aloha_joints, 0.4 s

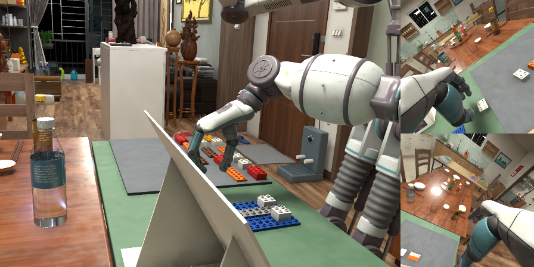R joints 74 47 -47 119 54 -101 53, 640 -187 513, 0 0 -100, 100 0 0, 119, tips 21 -14 152, 30 130 154, 6 130 155. L joints 29 47 -49 116 13 -72 61, 569 197 85, 2 0 -100, -100 -8 -2, 35, tips 21 -30 153, 34 -86 155, 9 -86 155. Torso joints 566. Camera 779 1088 398, -19 -95 -25, -98 18 5
[0.503, 0.816, -0.856, 2.032, 0.230, -1.255, 1.070, 0.30, 0.021, -0.030, 0.153, 0.034, -0.086, 0.155, 0.009, -0.086, 0.155, 1.298, 0.814, -0.812, 2.078, 0.944, -1.766, 0.929, 1.00, 0.021, -0.014, 0.152, 0.030, 0.130, 0.154, 0.006, 0.130, 0.155, 0.566]

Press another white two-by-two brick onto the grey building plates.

[0.497, 0.766, -0.877, 1.980, 0.192, -1.231, 1.063, 0.30, 0.021, -0.030, 0.153, 0.034, -0.086, 0.155, 0.009, -0.086, 0.155, 1.298, 0.814, -0.811, 2.078, 0.944, -1.765, 0.929, 1.00, 0.021, -0.014, 0.152, 0.030, 0.130, 0.154, 0.006, 0.130, 0.155, 0.566]
